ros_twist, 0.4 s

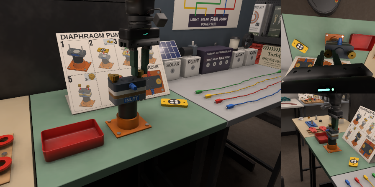R 310 502 179, 0 0 -100, -84 54 0, 26. Camera -204 330 340, 87 29 -40, 32 -95 1

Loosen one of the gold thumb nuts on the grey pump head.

twist: {linear: {x: 0.001, y: 0.000, z: -0.002}, angular: {x: 0.00, y: 0.00, z: -0.04}}
gripper: {position: 0.041}
